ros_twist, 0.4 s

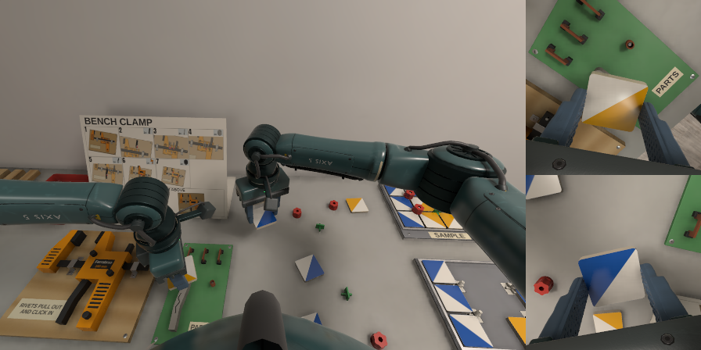R 464 1 120, 0 1 -100, -40 92 1, 55. L 325 171 115, 0 0 -100, -92 -39 0, 55. Base. Head 0 42. Camera 113 0 572, 74 0 -67, 0 -100 0

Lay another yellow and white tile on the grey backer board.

right_twist: {linear: {x: 0.000, y: 0.000, z: 0.000}, angular: {x: 0.00, y: 0.00, z: 0.00}}
right_gripper: {position: 0.045}
left_twist: {linear: {x: 0.000, y: 0.000, z: 0.000}, angular: {x: 0.00, y: 0.00, z: 0.00}}
left_gripper: {position: 0.045}
cmd_vel: {linear: {x: -0.002, y: -0.127}, angular: {z: -0.183}}
head: {pan: 0.00, tilt: 0.00}
